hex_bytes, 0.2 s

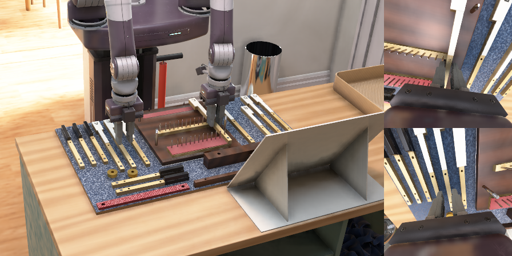R -130 993 1526, 0 100 0, 91 0 42, 22. L 133 1002 1664, 0 100 1, 91 0 42, 18. Base. Camera 1919, 3 53 85, 100 -6 0

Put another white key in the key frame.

800800800800800800C568017F878B800800800B8C800800800
